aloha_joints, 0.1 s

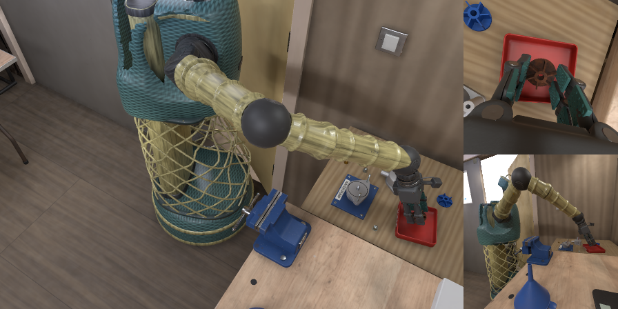R joints 126 47 30 95 -93 -42 -119, 874 -444 62, 44 -11 -89, -25 -97 0, 43. Torso joints 613. Base. Camera 468 -1265 1199, -15 62 -77, 97 23 0
[2.199, 0.817, 0.532, 1.657, -1.619, -0.733, -2.082, 0.38, 0.613, 0.000, 0.000, 0.000]

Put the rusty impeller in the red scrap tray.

[2.194, 0.815, 0.530, 1.656, -1.623, -0.728, -2.077, 0.29, 0.613, 0.000, 0.000, 0.000]
